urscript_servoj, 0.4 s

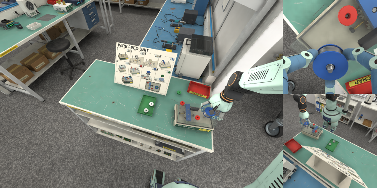R joints 6 20 114 2 38 -35, 429 -42 946, 1 1 -100, 88 47 1, 47, tips 0 -30 147, 28 16 147, -27 16 146. Torso joints 284. Base. Camera 41 232 1525, 55 18 -82, 31 -95 0
servoj([0.0999, 0.3568, 1.9852, 0.0326, 0.6670, -0.6115])
rq_move(171)
set_thumb([0.000, -0.030, 0.147])
set_index([0.028, 0.016, 0.147])
set_middle([-0.027, 0.016, 0.146])
set_torso([0.284])
set_base([0.000, 0.000, 0.0000])

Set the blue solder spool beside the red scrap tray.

servoj([0.0999, 0.3563, 1.9844, 0.0328, 0.6679, -0.6116])
rq_move(205)
set_thumb([0.000, -0.016, 0.141])
set_index([0.010, 0.006, 0.140])
set_middle([-0.010, 0.006, 0.140])
